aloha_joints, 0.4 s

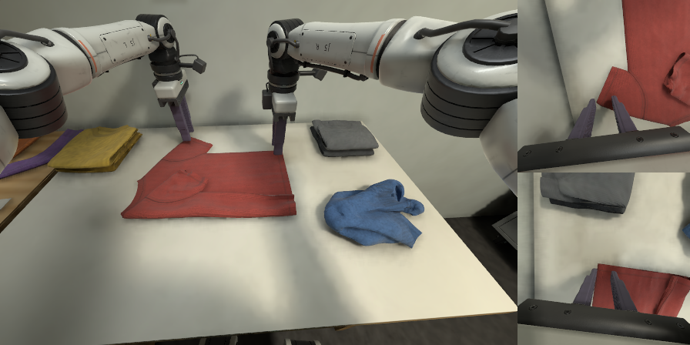R joints 107 -5 -119 40 -56 85 -58, 594 -27 34, 0 0 -100, -99 -11 0, 32. L joints 103 13 -120 28 -60 89 -72, 648 253 34, 0 0 -100, -99 -11 0, 37. Torso joints 206. Base. Head 3 46. Camera 151 4 376, 70 3 -72, 5 -100 0
[1.795, 0.231, -2.097, 0.490, -1.050, 1.551, -1.263, 0.29, 1.862, -0.079, -2.084, 0.692, -0.975, 1.477, -1.016, 0.25, 0.206, 0.000, 0.000, 0.000, 0.050, 0.798]

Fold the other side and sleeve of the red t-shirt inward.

[1.777, 0.236, -2.097, 0.496, -1.055, 1.530, -1.262, 0.29, 1.842, -0.075, -2.089, 0.700, -0.984, 1.455, -1.013, 0.25, 0.206, 0.000, 0.000, 0.000, 0.049, 0.798]
